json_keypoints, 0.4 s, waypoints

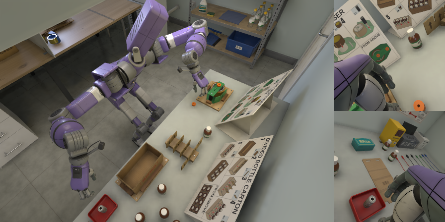R 419 -620 177, 0 -1 -100, 57 -82 0, 40, tips 15 20 125, 23 74 125, 6 74 125, -10 40 66. L 484 121 110, 0 0 -100, -99 16 0, 27, tips 15 -26 124, 24 -68 125, 6 -68 125, -9 -40 66. Base. Camera 794 -569 935, -38 46 -81, 80 60 -3
{"right": {"points": [419.4, -619.1, 296.7, 402.0, -595.3, 176.7, 436.2, -644.2, 176.8], "thumb": [14.9, 19.5, 124.6], "index": [23.4, 74.2, 125.0], "middle": [6.3, 74.2, 124.9], "ring": [-10.1, 40.4, 66.1]}, "left": {"points": [484.9, 121.0, 230.2, 461.3, 125.1, 110.3, 507.5, 117.8, 110.1], "thumb": [15.4, -25.9, 124.2], "index": [23.7, -67.9, 124.9], "middle": [6.3, -67.6, 124.8], "ring": [-9.4, -39.8, 65.7]}, "base": [0.0, 0.0, 0.000]}

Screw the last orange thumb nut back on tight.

{"right": {"points": [419.6, -618.9, 296.5, 402.1, -595.0, 176.5, 436.4, -643.9, 176.6], "thumb": [15.0, 19.5, 124.7], "index": [23.4, 74.3, 125.0], "middle": [6.3, 73.4, 124.8], "ring": [-10.1, 40.4, 66.2]}, "left": {"points": [475.6, 98.3, 228.6, 451.8, 98.9, 108.7, 498.7, 98.5, 108.5], "thumb": [15.2, -25.8, 124.3], "index": [23.8, -67.4, 125.1], "middle": [5.8, -67.2, 124.8], "ring": [-9.5, -40.1, 65.1]}}
